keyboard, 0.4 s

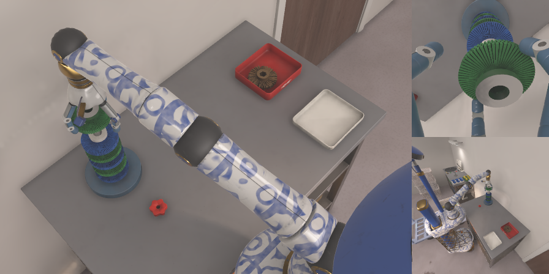R -299 921 660, -1 100 1, -86 -2 52, 103, tips 0 -57 148, 54 27 147, -55 27 147. Base. Camera 1232, -3 84 54, 100 3 0

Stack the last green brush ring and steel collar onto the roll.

> a1 f22 k1 l1 x15
